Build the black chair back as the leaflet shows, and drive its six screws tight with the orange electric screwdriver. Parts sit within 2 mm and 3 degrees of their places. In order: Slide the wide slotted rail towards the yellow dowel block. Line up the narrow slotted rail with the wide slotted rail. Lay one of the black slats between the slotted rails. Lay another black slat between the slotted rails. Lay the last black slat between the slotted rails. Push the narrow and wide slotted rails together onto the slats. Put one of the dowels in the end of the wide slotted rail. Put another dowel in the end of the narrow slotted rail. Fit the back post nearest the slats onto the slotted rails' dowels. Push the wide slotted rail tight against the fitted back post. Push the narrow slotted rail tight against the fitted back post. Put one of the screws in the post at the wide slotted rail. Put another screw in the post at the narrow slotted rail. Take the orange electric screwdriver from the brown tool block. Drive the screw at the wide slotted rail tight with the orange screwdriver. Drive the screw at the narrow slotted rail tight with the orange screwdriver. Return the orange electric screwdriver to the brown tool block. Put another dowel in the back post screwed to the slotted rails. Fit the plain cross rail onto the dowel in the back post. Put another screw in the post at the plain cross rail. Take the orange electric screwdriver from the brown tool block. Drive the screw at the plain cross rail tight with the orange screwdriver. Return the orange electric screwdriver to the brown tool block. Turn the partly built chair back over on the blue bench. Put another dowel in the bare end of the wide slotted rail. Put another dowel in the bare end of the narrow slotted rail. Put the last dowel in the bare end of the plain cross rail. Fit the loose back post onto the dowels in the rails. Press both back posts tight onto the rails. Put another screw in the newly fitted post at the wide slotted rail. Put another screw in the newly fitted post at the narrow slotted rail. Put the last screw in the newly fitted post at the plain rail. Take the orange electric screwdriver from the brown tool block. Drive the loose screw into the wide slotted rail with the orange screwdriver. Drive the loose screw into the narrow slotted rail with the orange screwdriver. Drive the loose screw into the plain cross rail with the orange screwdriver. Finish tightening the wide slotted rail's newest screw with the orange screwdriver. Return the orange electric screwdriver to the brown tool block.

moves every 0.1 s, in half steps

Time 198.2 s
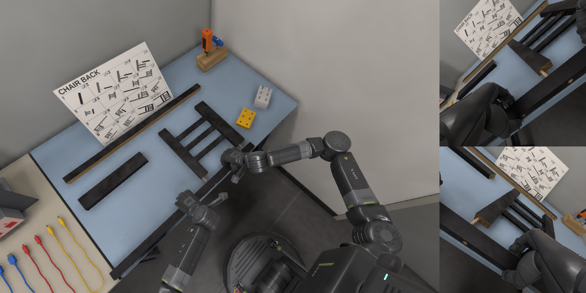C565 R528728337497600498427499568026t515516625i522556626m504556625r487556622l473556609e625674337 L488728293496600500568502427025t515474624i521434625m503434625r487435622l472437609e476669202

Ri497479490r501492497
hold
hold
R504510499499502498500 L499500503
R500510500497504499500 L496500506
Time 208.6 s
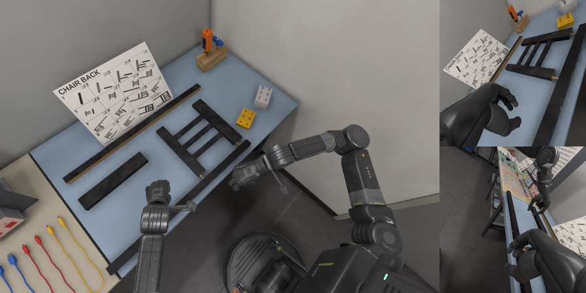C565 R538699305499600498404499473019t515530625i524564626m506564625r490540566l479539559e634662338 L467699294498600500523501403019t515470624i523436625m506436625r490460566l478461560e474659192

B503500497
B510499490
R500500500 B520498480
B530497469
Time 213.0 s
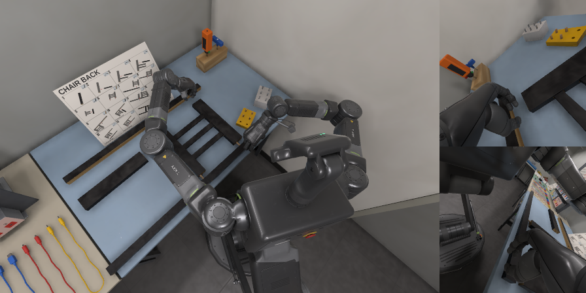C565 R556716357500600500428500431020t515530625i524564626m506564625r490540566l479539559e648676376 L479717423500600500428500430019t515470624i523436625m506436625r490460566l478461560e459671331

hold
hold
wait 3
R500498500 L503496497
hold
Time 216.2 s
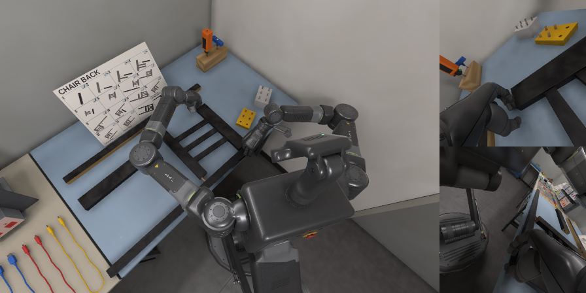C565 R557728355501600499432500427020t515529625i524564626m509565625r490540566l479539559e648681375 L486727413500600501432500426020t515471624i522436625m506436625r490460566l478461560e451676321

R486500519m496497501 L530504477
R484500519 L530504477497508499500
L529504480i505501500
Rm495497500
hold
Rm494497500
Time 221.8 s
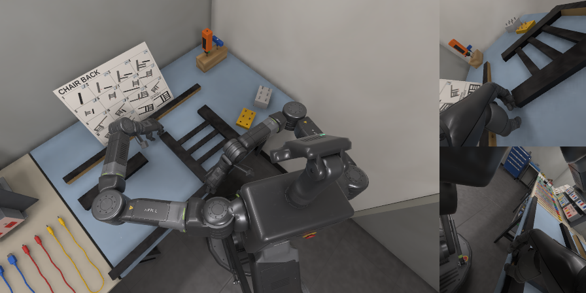C565 R515728311501600499431500428020t515529625i524564626m508565625r490540566l479539559e593680375 L442727370500600501431501428020t515471624i522436625m506436625r490460566l478461560e433672278

R485500517 L522504480i503499500
R484500519m496500501 L523504482i504499500
R485500521 L525504481
R483500522m495499501 L526504479i505499500
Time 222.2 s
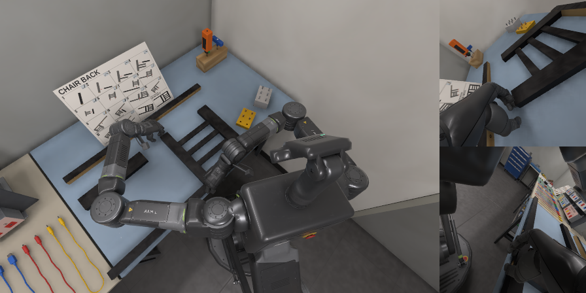C565 R514728311501600499432500427021t515529625i524564626m508566625r490540566l479539559e593680374 L444727369500600502432501427020t515471624i521436625m506436625r490460566l478461560e432672276

Rm495498500 L526504479
L525504481
Li506501500
R485500523
Rm495498500
Rm495497500 Li506501500
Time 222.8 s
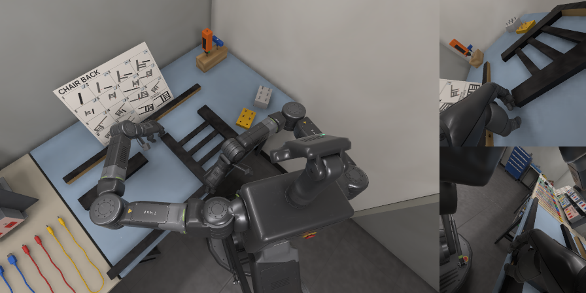C565 R514728311501600499432500426021t515529625i524564626m508566625r490540566l479539559e592680374 L444727368500600502432501426020t515471624i522435625m506436625r490460566l478461560e432672275

Li507501500
hold
R490500517m495496500 L519504488i507502500
R496500512m494496500 L515504494i507502500
R501500508 L510504498i507502500
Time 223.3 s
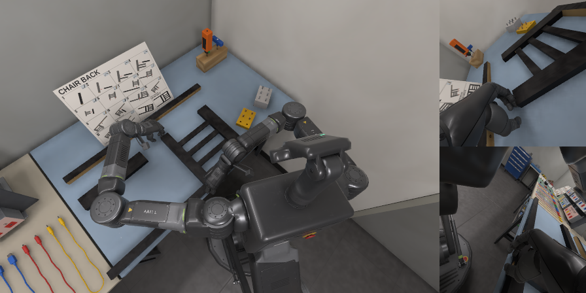C565 R514728311501600499432500427021t515529625i524564626m506566626r490540566l479539559e593680374 L443727369500600501432501427019t515471624i525437625m506436625r490460566l478461560e432672276

R504502505e506512500 L504504499
R507500502m497495499e506522498 L499504503
R510500498e506522498 L495504504i503499500
R508500499m499495498e504514499
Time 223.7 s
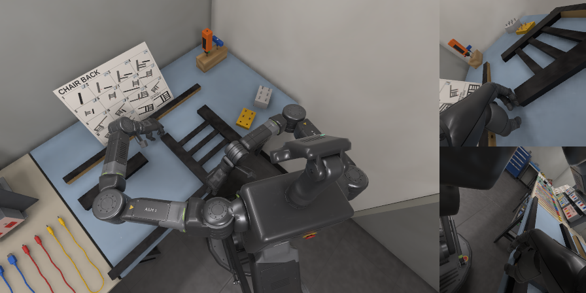C565 R516728310500600500430500428019t515529625i524564626m502562626r490540566l479539559e594683374 L442727371501600500430501428019t515471624i529437625m506436625r490460566l478461560e433673279

Li500498500
Li499499501
Rm501500500 L504500499i498498501
R502492499m501501500 L504496499
R502470499 L502472499i498499500
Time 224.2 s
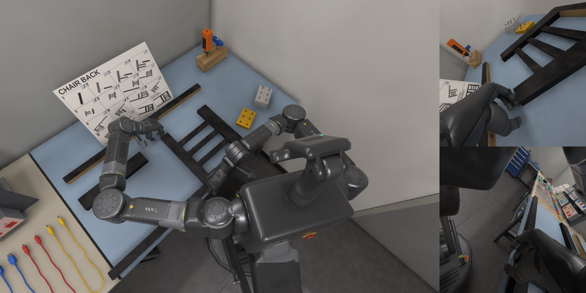C565 R516728310500600500430501429018t515529625i524564626m503561625r490540566l479539559e594684374 L442728371501600500430501429020t515471624i527436626m506436625r490460566l478461560e433673280

R502446499m501502500 L502446499
R501442497m502502500 L502438499i497500500
R503450497e491458506 L502448499
R503472497m502501501e495466504 L502468499
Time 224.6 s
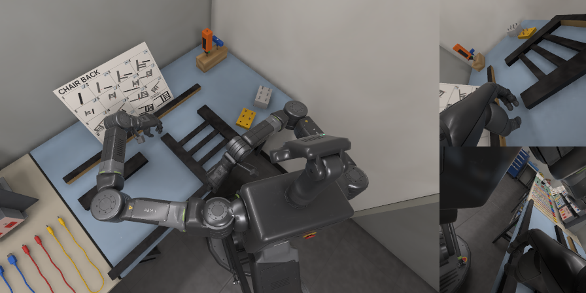C565 R516717310500600500429500429019t515529625i524564626m505564625r490540566l479539559e593677375 L442717371501600500429500429020t515471624i525435626m506436625r490460566l478461560e432671279

R502488499
hold
hold
hold
Rt500496501i500506502m500497497
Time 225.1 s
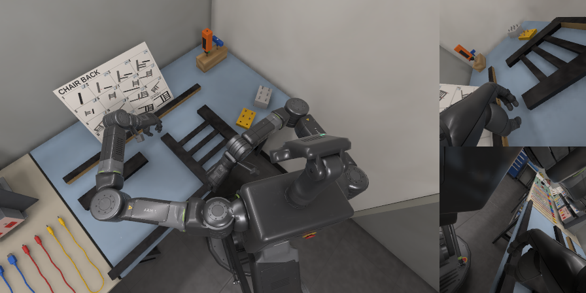C565 R516716310500600500429500429020t515529625i524564626m506564626r490540566l479539559e593675375 L442716371501600500429500429020t515471624i524435626m506436625r490460566l478461560e432670280

Rt500483502i498520503m499485485
Rt500469501i495532501m499481468
Rt500465498i495533497m500484458
Rt500474496i494522495m501493468
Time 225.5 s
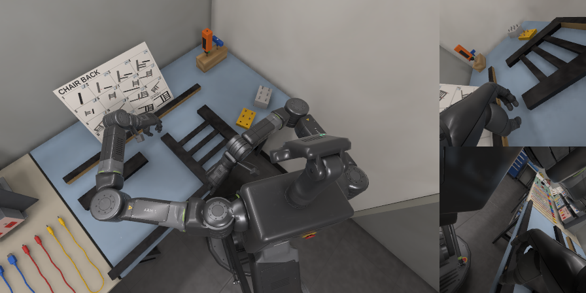C565 R516716310500600500429500429053t515502626i520595627m505544594r490540566l479539559e593675375 L442716371501600500429500429020t515471624i524435626m506436625r490460566l478461560e432670280

Ri495510497
Rt500494498i497505498m501499494
Rm500501496
Rt500499500
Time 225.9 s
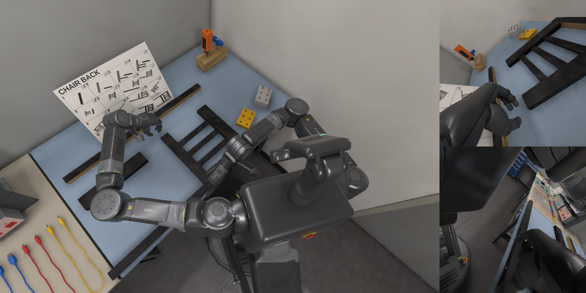C565 R516716310500600500429500429071t515488623i516605624m506543576r490540566l479539559e593675375 L442716371501600500429500429020t515471624i524435626m506436625r490460566l478461560e432670280

Rm500501498 Li500499500
Lt517494500i500491501m500493503r500500502
Lt540475490i502460497m500477505r499499521l501502506
Lt549457475i503436483m500442499r495469550l496490532
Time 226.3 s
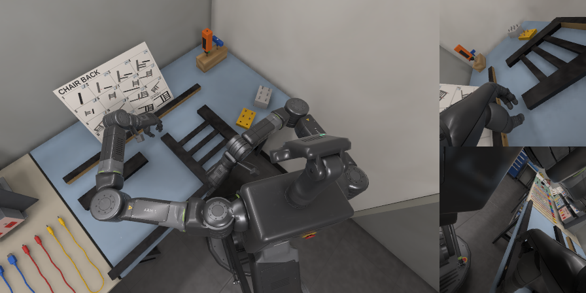C565 R516716310500600500429500429072t515488623i516606624m506544574r490540566l479539559e593675375 L442716371501600500429500429024t533464624i525423627m506428628r490461571l479461561e432670280

Lt534444460i502436472m498423478r492417543l486454544
Lt504446457i500462477m498437473r493399510l479421521
Lt488464471m498467477r496424482l484431498
Lt494488488m499491491l491461484
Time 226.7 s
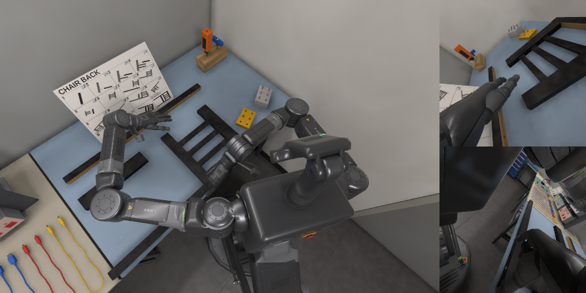C565 R516716310500600500429500429072t515488623i516606624m506544574r490540566l479539559e593675375 L442716371501600500429500429031t563401577i526361602m504350606r482363606l460392597e432670280

Lt500503502i496512511m499506505r500495495l499488491
Lt498517512i491542525m499546522r501523515l501505504
Lt486529515i491573525m500592506r505575516l508541515
Lt473539508i495573513m502595468r507597480l516574496
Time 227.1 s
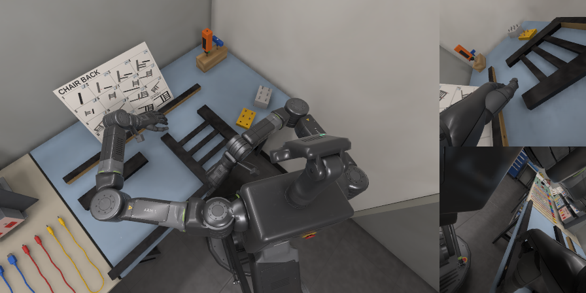C565 R516716310500600500429500429072t515488623i516606624m506544574r490540566l479539559e593675375 L442716371501600500429500429001t556413587i518399625m503396626r484385617l461393598e432670280

Lt468540496i499552500m503561449r506575454l516568467
Lt475530492i501525496l507540460
Lt487516494i501509498r501505480l505509471
Lt493506495r501501493
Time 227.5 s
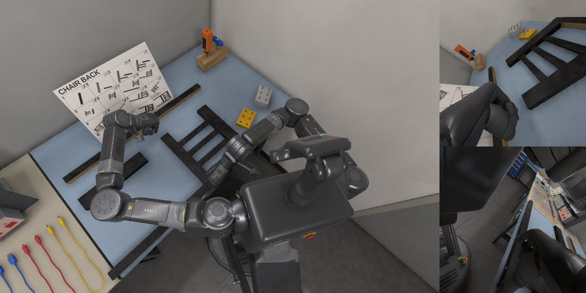C565 R516716310500600500429500429072t515488623i516606624m506544574r490540566l479539559e593675375 L442716371501600500429500429000t524454583i517449626m506457575r490460571l477462564e432670280

Lt497502498i500503499r500500495 B499500501
Lt499501499r500500496 B490499510
Lt499501499 B475497526
B461494542
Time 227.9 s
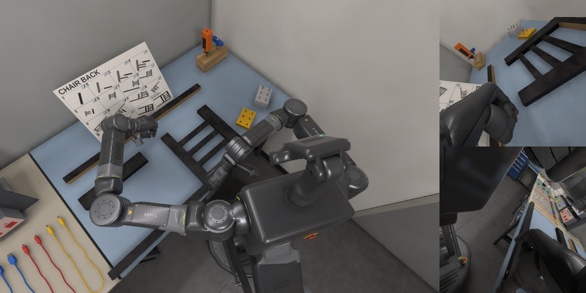C565 R516716305501600499432500427072t515488623i516606624m506544574r490540566l479539559e591675372 L440717364501600499432500427000t522456581i517453624m506457575r490460566l477461560e434670270

B450492553
B445492557
B446492556
B454493549
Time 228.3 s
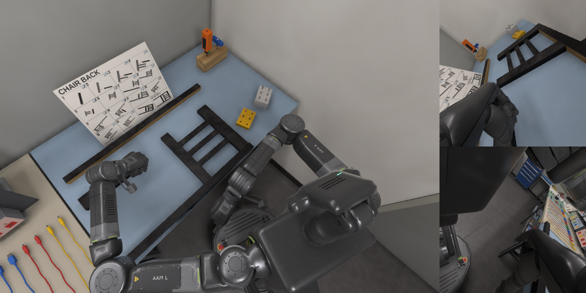C565 R522716273500600501445501417072t515488623i516606624m506544574r490540566l479539559e584675354 L438715319500600501445501417000t521456580i517453624m506457575r490460566l477461560e446670228

B466495536
B482498520
hold
hold
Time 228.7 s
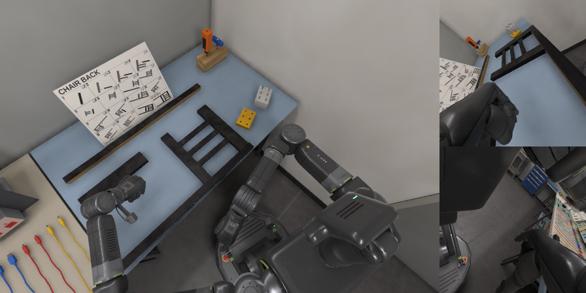C565 R526716262500600501451501413072t515488623i516606624m506544574r490540566l479539559e583675346 L439715301500600501451501413000t521456580i517453624m506457575r490460566l477461560e453670211

hold
hold
hold
hold
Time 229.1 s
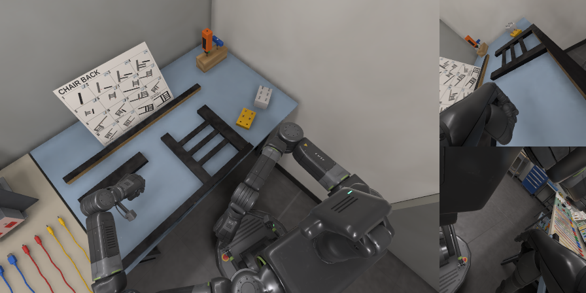C565 R525716263500600500450500413072t515488623i516606624m506544574r490540566l479539559e582675346 L438716302501600500450500413000t521456580i517453624m506457575r490460566l477461560e453670211

hold
hold
R520500518500508496500t500503501i499492502 L525496514502498499500
R542502535499518492500t500508502i500486502 L550494528504494499500
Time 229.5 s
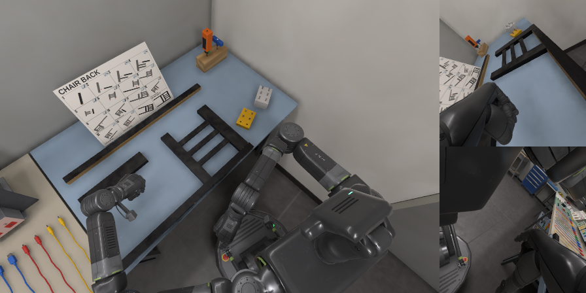C565 R526716264502600500449501414071t515488623i515604624m506544574r490540566l479539559e584675347 L440716303501600500451501413000t521456580i517453624m506457575r490460566l477461560e453670211

R560502554499526487500t500511501i500484501 L577494543507490497500
R570504563499530486500t500511501i500488500 L589496551509488494500
R572506568500534485500t500510500i500490500 L595496555509488494500
R572506568500534483500t500510500i500488500 L595494555509490494500
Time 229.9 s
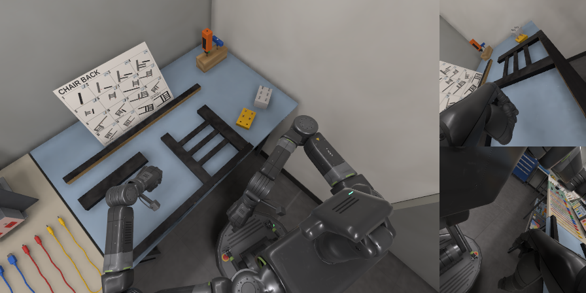C565 R539717274509600498434505425050t515500625i515588625m506544574r490540566l479539559e600675356 L454715311503600505457506410000t521456580i517453624m506457575r490460566l477461560e453671213

R572506568500534483500t500510500i500489500 L597494554509490494500e497502529
R572506566498532484500t500510500i500489500e601488527 L594496553509488494500e496500534
R574506567500532483500t500509500i500488500 L598496556509488494500
R574504567500534483500t500509500i500494500 L596496557509488494500
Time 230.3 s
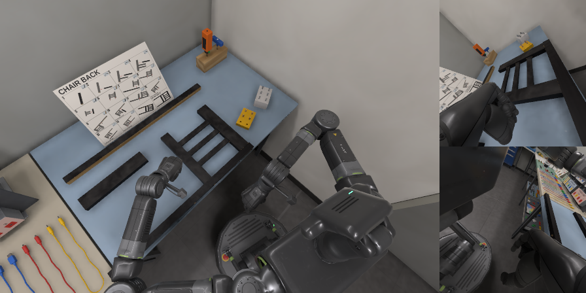C565 R556719290521598493417514445030t515513625i515572626m506544574r490540566l479539559e622673361 L477715325507599512466513407000t521456580i517453624m506457575r490460566l477461560e452672221

R572504573500534483500t500509500i500494500 L596496557509488494500
R568504574500532485500t500510500i500496500 L594494553509488496500
R561502583501534487500t500502499i500495499 L597496554509488494500
R553498589503534490500t501513497i502485496m500500498r500500499l500500499 L594496553509488494500
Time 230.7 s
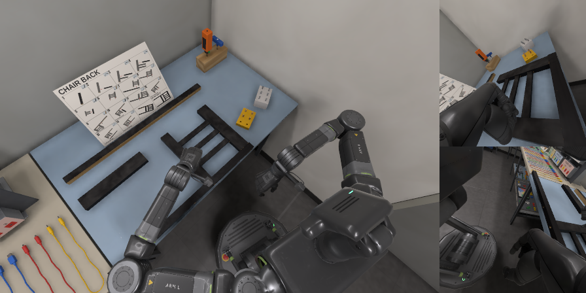C565 R569720303528595487409522464017t515523625i515566626m506544574r490540566l479539559e646671360 L494714335508598517474519405000t521456580i517453624m506457575r490460566l477461560e453676234

R539494599504534494500t500504500i499500500m499500500r500500501l501500500 L595496555509488494500e519522581
R525492602505530496500i499503501m500500501 L594496553509488496500e524522583
R512488605506528500500t500501500i500502500m500500501r500500501 L594496553509488494500
R503484604508526503500t499500500i500503500 L592498554509488494500
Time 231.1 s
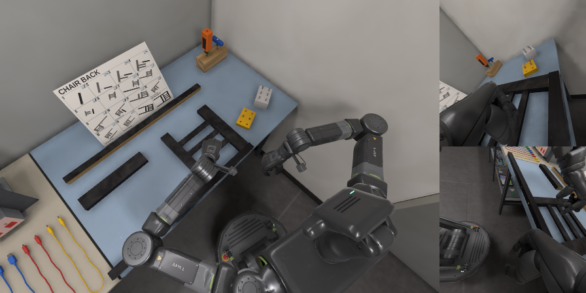C565 R577718327527594482404526490010t515528624i515563625m506544575r490540566l479539559e663668355 L517714348511596524484526405000t521456580i517453624m506457575r490460566l477461560e458681251

R496482605510526504500e526484490 L591496554509488494500
R494482604510526504500i499504501 L586496550509490496500
R493482602510526504500 L569496537507492497500
R494482604511526506500 L546496525506494498500
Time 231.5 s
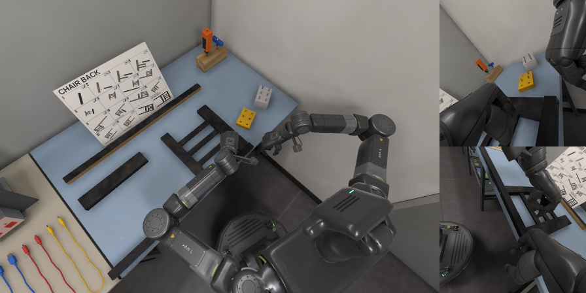C565 R576715350521596483403523510011t515528624i515565625m506544574r490540566l479539559e667666353 L535714359512595530492532405000t521456580i517453624m506457575r490460566l477461560e469688268

R493482602509524507500 L522498511
R492482600509524505500
R490482601510524504500e491492506
R491482602511526506500e485490506 Le498494501
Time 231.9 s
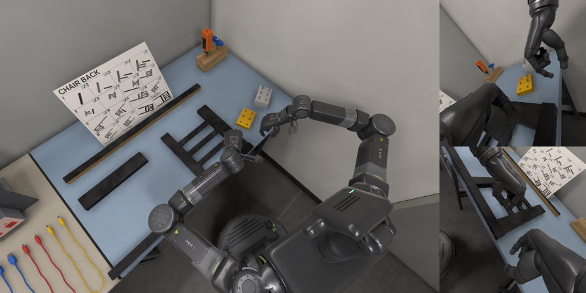C565 R575712372514598486406517529011t515528624i515565625m506544574r490540566l479539559e666665354 L538714361512594532493533406000t521456580i517453624m506457575r490460566l477461560e471689270

R494482604511526506500
R495482601510524504500
R492484600510526504500
R490482601509526507500
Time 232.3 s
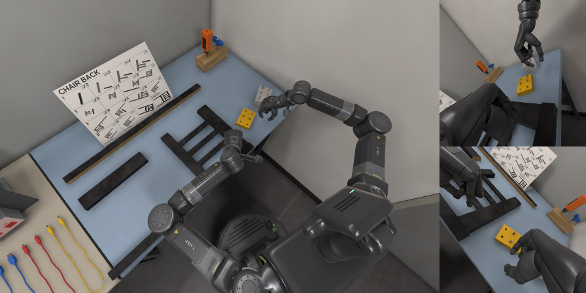C565 R573709394508599491412512547011t515528624i515565625m506544574r490540566l479539559e661665356 L538714361512594532493533406000t521456580i517453624m506457575r490460566l477461560e471688270

R491482602509526507500
R493482602511526506500e458492514
R492482600510524504500e454490514
R492482594510522504500e451492513
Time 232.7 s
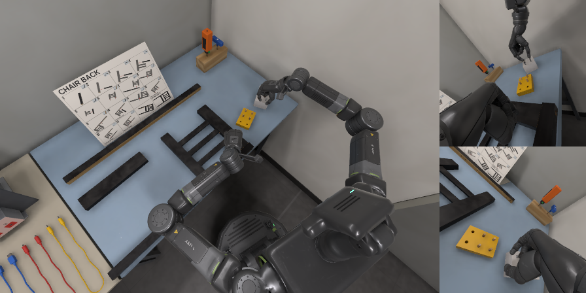C565 R572705417502600496422505563011t515528624i515565625m506544574r490540566l479539559e653663359 L538714361512594532493533406000t521456580i517453624m506457575r490460566l477461560e471688270

R493486574509518505500
R496488549508514503500
R498494522
hold
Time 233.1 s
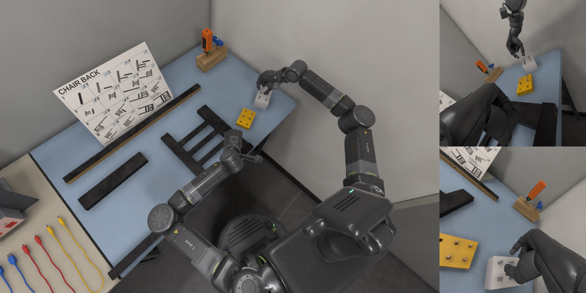C565 R571704429500600500429500570011t515528624i515565625m506544574r490540566l479539559e647663360 L538714361512594532493533406000t521456580i517453624m506457575r490460566l477461560e471688270

hold
hold
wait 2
R499496496 L497498497
R496496495
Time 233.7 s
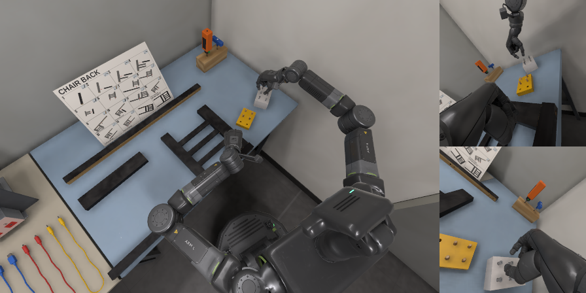C565 R571704429500600500429500570011t515528624i515565625m506544574r490540566l479539559e647663360 L537714361512594532493533406000t521456580i517453624m506457575r490460566l477461560e471688270

hold
R499496496
hold
R501500497
R499518498
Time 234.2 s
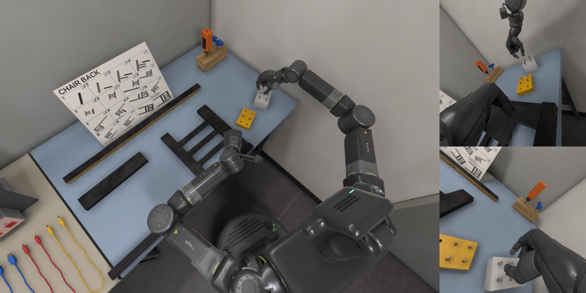C565 R571704429500600500429500570011t515528624i515565625m506544574r490540566l479539559e647663360 L537714361512594532493533406000t521456580i517453624m506457575r490460566l477461560e470688270

R499536496
R499546496
R499542498
R501534497
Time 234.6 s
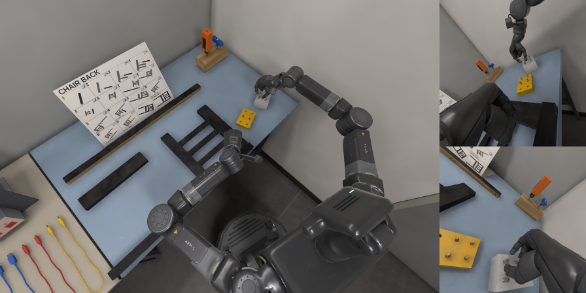C565 R571711428500600500429500570011t515528624i515565625m506544574r490540566l479539559e647667360 L537714361512594532493533406000t521456580i517453624m506457575r490460566l477461560e470688270

R499524496
R499512496
hold
hold
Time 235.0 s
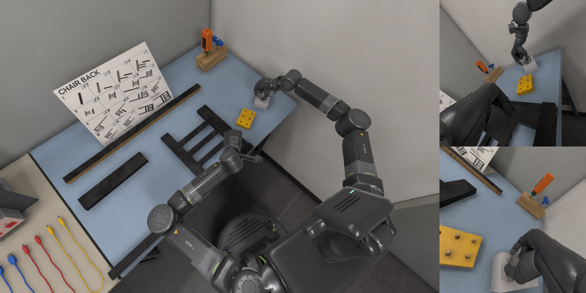C565 R571716428500600500429500570011t514528624i515565625m506544574r490540566l479539559e647668360 L537714361512594532493533406000t521456580i517453624m506457575r490460566l477461560e470688270

Rt501500500
Rt501503500i500498500
Rt501505500i500495500
hold
Rt500505500i500495500
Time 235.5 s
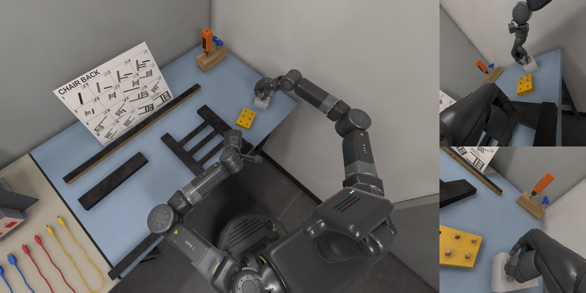C565 R571716428500600500429500570007t515531624i515562626m506544574r490540566l479539559e647669360 L537714361512594532493533406000t521456580i517453624m506457575r490460566l477461560e470688270

Rt500504500i501494500
Rt500504500i501494500
Rt500504500i501493500
Rt500501500i501492499
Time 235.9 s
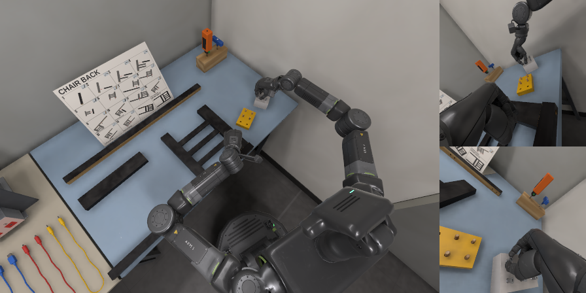C565 R570715429500600501429499570002t515534625i516559627m506544574r490540566l479539559e647668360 L537714361512594532493533406000t521456580i517453624m506457575r490460566l477461560e470688270

Ri501492499
Rt500505498i501492497m500500499r500500499l500500499
Rt501509497i502491496m500500497r500500497l500500497
hold
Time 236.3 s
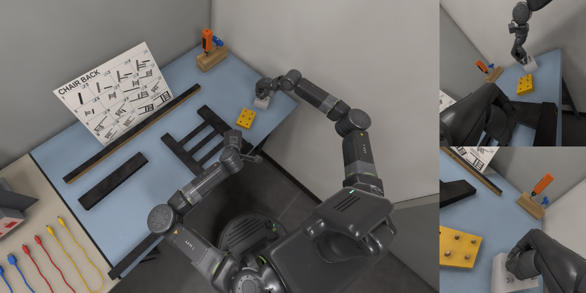C565 R571716429500600501429499570000t515536624i516553625m506544573r490540565l479539558e647669360 L537714361512594532493533406000t521456580i517453624m506457575r490460566l477461560e470688270

Rt501509498m500500497r500500497
Rm500500497r500500497l501500498
Rt501508498m500500497r500500497l501500498
R501498497m500500497r500500497l500500498 L499500498
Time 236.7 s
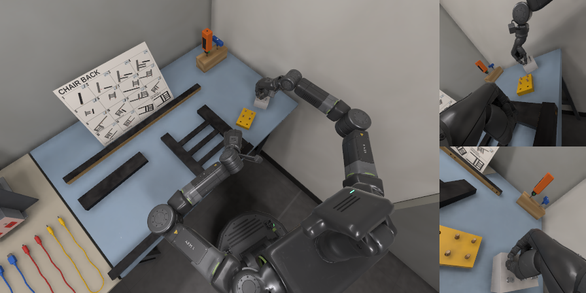C565 R571716429500600500429500570000t515537624i517554625m506544569r490540562l479539555e647669360 L537714361512594532493533406000t521456580i517453624m506457575r490460566l477461560e471688270

R501488497m500500497r500500497l500500498 L497510499500498500500
R499476498 L497518499
R499466496m500500497r500501497l500501498 L497514499
R499464496 L499502496
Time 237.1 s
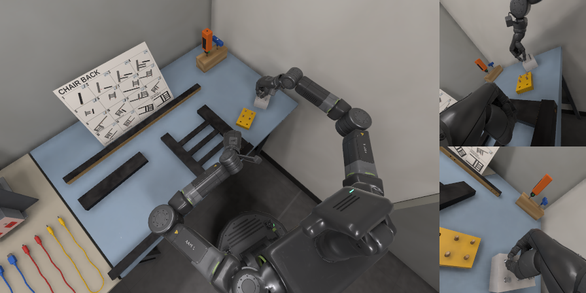C565 R571712429500600500429500570000t515537624i517554625m506544566r491540559l479540553e647667360 L537717361512594532494533406000t521456580i517453624m506457575r490460566l477461560e471690269

R501464497m500500497l500501498
R499466498e494480502
R499466498m500501498r499501499l500501499
R499462496 L499498498
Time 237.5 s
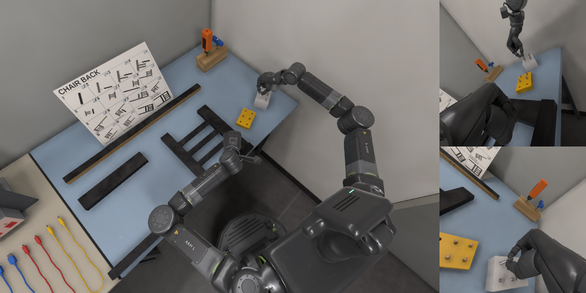C565 R571706429500600500429500570000t515537624i517554625m506544563r490541557l479541551e647664360 L537717361512594532494533406000t521456580i517453624m506457575r490460566l477461560e471690269

R497448486505500502500
R496440474511498506500r500502499
R494458457520496513500
R490488444527494519500
